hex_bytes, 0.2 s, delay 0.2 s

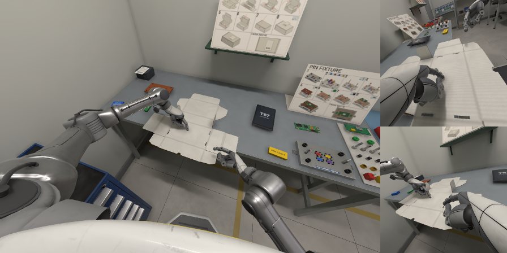R 118 588 265, -75 65 15, 20 1 98, 0, tips 27 86 102, 31 119 131, 5 44 71, -10 41 64. L -84 642 519, -8 96 -25, -99 -10 -6, 0, tips 27 -86 101, 31 -118 131, 6 -43 70, -11 -41 64. Base. Head 10 50. Camera 1457, 0 77 64, 100 0 0

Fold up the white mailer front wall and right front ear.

7DE6DCA127FC93F807FFF800800800800800800800800800800800800800800800800800800FFF800800800800800800800800800800800800800800800800800
